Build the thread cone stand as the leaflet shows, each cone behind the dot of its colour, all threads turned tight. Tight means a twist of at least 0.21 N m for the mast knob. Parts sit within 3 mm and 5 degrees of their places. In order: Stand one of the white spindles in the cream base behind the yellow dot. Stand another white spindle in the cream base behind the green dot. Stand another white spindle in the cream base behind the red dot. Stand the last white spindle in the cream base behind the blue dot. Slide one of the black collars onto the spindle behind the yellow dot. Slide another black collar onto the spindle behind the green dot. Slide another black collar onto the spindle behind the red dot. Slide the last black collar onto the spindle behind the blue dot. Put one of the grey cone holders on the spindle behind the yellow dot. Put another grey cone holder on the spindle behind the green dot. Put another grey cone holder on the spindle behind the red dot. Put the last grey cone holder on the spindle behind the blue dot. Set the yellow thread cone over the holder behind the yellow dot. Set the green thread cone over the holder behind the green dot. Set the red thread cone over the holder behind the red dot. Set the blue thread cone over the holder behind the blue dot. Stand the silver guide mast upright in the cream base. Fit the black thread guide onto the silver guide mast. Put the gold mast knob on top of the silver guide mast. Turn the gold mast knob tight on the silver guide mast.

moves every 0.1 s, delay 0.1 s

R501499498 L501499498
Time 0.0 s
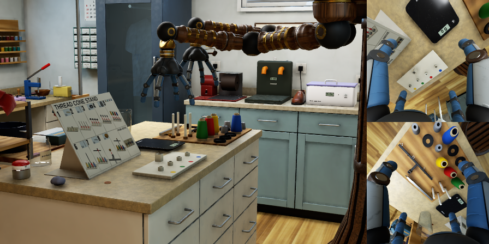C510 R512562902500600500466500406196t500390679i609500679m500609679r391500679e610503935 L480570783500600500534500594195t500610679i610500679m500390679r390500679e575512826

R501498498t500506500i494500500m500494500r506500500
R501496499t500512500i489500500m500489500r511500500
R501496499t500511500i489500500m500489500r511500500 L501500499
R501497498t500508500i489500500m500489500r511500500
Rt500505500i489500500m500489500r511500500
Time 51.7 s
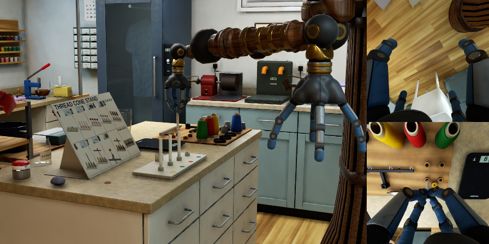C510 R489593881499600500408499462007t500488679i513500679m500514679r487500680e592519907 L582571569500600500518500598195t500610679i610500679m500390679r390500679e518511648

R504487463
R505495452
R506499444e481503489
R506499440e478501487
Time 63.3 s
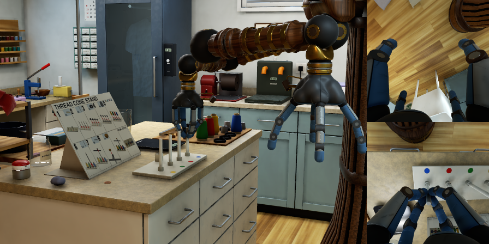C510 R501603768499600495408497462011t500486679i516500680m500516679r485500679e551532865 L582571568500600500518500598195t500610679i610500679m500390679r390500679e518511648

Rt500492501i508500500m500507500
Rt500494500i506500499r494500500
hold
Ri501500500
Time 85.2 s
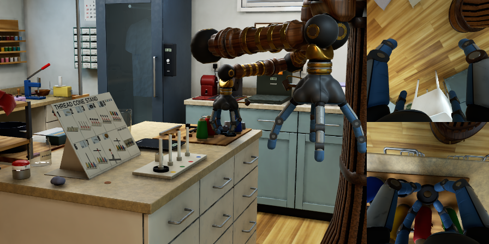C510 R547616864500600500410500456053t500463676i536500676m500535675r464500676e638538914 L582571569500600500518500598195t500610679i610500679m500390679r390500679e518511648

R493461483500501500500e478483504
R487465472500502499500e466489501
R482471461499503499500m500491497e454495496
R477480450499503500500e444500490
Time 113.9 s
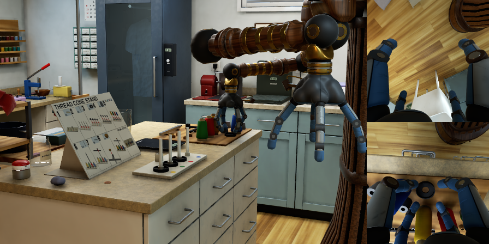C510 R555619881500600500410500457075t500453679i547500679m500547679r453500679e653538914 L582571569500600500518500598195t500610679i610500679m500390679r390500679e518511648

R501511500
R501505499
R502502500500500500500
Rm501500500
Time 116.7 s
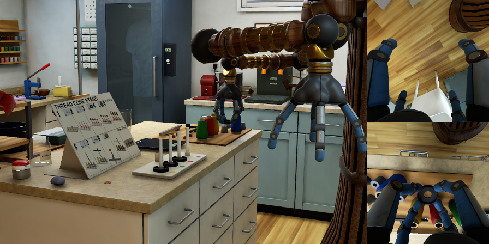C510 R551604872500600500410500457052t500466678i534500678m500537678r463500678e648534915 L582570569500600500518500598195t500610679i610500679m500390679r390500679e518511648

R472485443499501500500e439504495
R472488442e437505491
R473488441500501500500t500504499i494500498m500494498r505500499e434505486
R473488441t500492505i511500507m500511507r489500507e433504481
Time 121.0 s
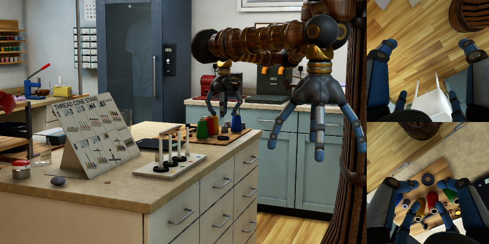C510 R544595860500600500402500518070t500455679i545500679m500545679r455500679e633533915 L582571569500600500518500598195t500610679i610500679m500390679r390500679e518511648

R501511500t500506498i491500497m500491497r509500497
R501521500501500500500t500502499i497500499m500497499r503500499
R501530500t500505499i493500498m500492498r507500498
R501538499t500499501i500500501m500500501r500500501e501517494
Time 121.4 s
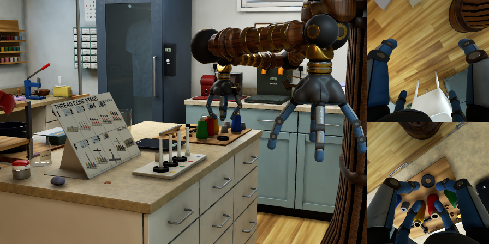C510 R544602860500600500402500518061t500459678i540500677m500539678r460500677e634535915 L582571569500600500518500598195t500610679i610500679m500390679r390500679e518511648

R501543500t500503500i495500499m500495499r505500499e502517494
R501538500t500498502i504500502m500505502r496500502
R501530500t500498501
R501520500i505500501
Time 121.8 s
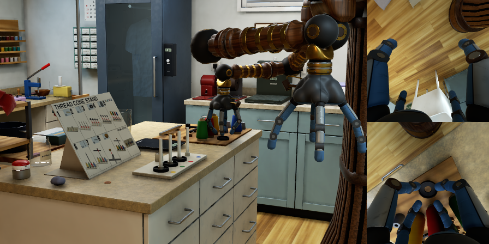C510 R544619860500600500402500518060t500459679i539500678m500538678r461500678e635543912 L582571569500600500518500598195t500610679i610500679m500390679r390500679e518511648

R501513500
R501506500
Rm500501500
Rt500505500i496500500m500495500r505500500
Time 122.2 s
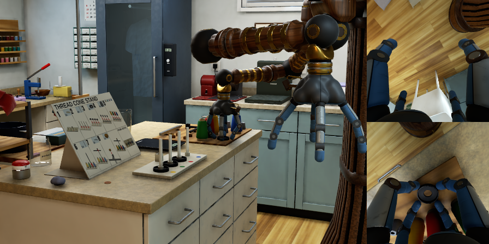C510 R544624860500600501402500518064t500458679i542500679m500541679r458500679e636546911 L582571568500600500518500598195t500610679i610500679m500390679r390500679e518511648

hold
Rt500505500i496500500r505500500
Rt500505500i496500500m500495500r505500500
Rt500506500i496500500m500495500r506500500
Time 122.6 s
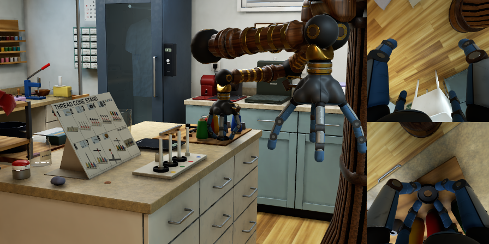C510 R544623860500600500402500518056t500462679i538500679m500537679r463500679e635546911 L582571568500600500518500598195t500610679i610500679m500390679r390500679e518511648

Rt500503499i497500499m500496499r504500499
Rt500507496i490500496m500489495r511500495
Rt500511494i483499493m500483492r517500492
Rt500512495i483500493m500482492r518500492
Rt500512495i483500493m500483493
Rr517500493
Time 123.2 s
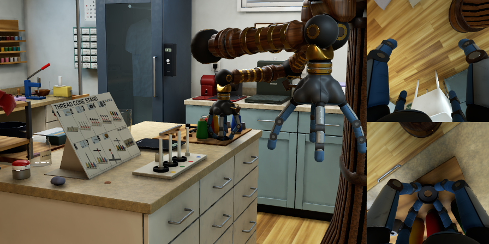C510 R544624860500600500402500518052t500464678i537500678m500535678r465500678e635546911 L582571568500600500518500598195t500610679i610500679m500390679r390500679e518511648

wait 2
R502496500
R502490500
R500479500
R499469497
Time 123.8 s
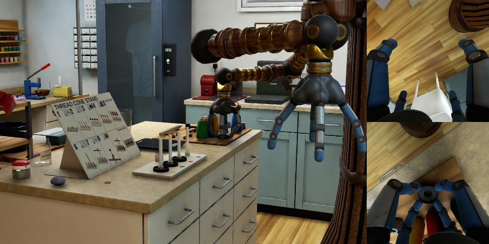C510 R544621860500600500402500518052t500464678i537500678m500535678r465500679e636546911 L582571569500600500518500598195t500610679i610500679m500390679r390500679e518511648

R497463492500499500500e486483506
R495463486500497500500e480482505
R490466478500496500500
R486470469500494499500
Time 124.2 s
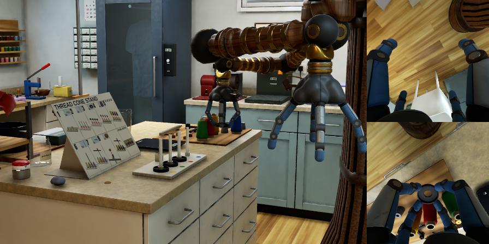C510 R542605856499600501401499515052t500464678i537500678m500535678r465500679e631539913 L582571569500600500518500598195t500610679i610500679m500390679r390500679e518511648

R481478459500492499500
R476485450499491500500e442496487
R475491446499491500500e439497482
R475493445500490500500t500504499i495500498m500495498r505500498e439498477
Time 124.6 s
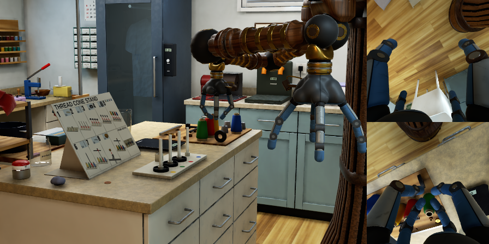C510 R533596836500600500400500503027t500475674i522500672m500521672r480500673e610536910 L582571569500600500518500598195t500610679i610500679m500390679r390500679e518511648

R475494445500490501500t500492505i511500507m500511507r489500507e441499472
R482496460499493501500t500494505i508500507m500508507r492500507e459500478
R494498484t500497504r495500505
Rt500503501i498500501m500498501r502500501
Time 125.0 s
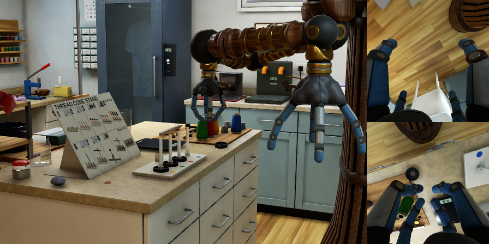C510 R524594816500600501400501491038t500470678i529500678m500527678r474500678e586535899 L582571568500600500518500598195t500610679i610500679m500390679r390500679e518511648

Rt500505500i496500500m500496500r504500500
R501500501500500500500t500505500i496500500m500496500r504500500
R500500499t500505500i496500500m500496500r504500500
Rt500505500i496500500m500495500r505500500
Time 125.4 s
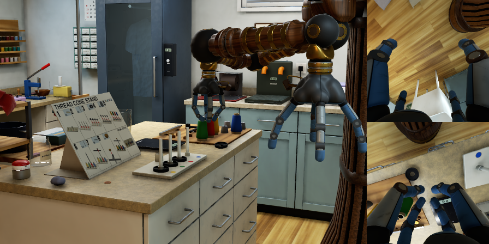C510 R524594816500600501400500491029t500475679i525500679m500524679r477500679e586535899 L582570569500600500518500598195t500610679i610500679m500390679r390500679e518511648

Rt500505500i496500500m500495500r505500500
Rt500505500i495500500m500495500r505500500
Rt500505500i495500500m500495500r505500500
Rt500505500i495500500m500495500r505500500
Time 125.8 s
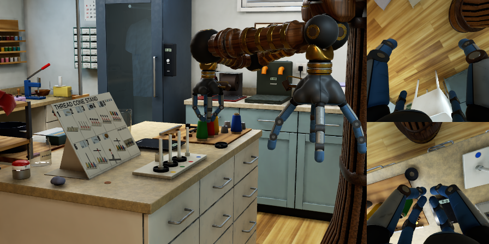C510 R524594816500600501400500491017t500482679i520500679m500518679r483500679e586535899 L582571568500600500518500598195t500610679i610500679m500390679r390500679e518511648

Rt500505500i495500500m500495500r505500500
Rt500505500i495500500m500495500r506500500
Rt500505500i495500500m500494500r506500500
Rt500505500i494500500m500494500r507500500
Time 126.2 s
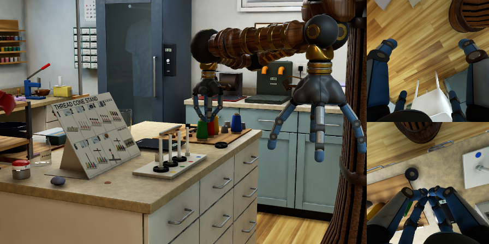C510 R524594816500600501400500491006t500488679i514500679m500513680r488500680e586535899 L582571568500600500518500598195t500610679i610500679m500390679r390500679e518511648

R503501501500499500500t500494500i504500500m500505499r494500499
R506503503501497499500t500487499i510500499m500511498r487500499
R509507505502495499500t500489497i516500499m500517499r482500498
R512511506503494499500t500483499i518500500m500519500r481500499
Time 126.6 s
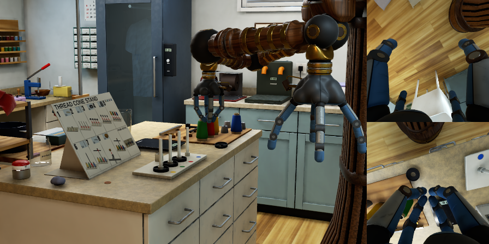C510 R525596817501600502401501488019t500480679i519500679m500518679r482500679e586535899 L582571568500600500518500598195t500610679i610500679m500390679r390500679e518511648

R514514507503493498500t500482500i519500500m500519500r481500499
R515514507503492498500t500480501i519500500m500519500r481500500
R515514507503491498500
R514513507503492498500
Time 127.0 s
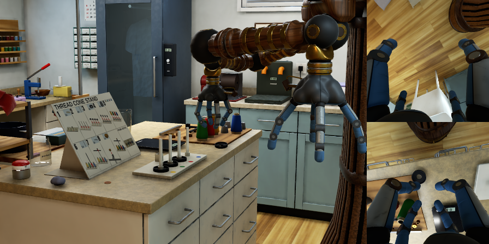C510 R531602820503600507403505477064t500458679i541500679m500541679r459500678e589535900 L582571568500600500518500598195t500610679i610500679m500390679r390500679e518511648

R515514507504492498500t500498500
R515514507504492498500
R513512506503493498500
R510508505502495498500
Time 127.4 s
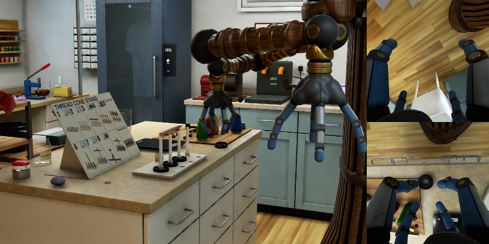C510 R538609823505599513407509464073t500454679i546500679m500546679r454500679e591535902 L582571568500600500518500598195t500610679i610500679m500390679r390500679e518511648

R506505503501497499500
hold
R501500501500499500500
Re497496500
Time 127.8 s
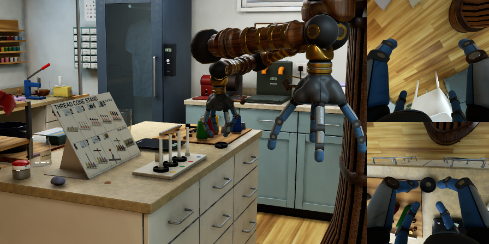C510 R539610824506599514408511461073t500454679i546500679m500546679r454500679e591535902 L582571568500600500518500598195t500610679i610500679m500390679r390500679e518511648

hold
hold
hold
R502505501
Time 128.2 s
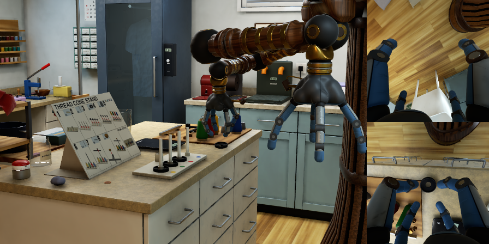C510 R539610824506599514409511461073t500454679i546500679m500546679r454500679e591534902 L582571568500600500518500598195t500610679i610500679m500390679r390500679e518511648

R502512502
R503521504
R503526505
R503524505
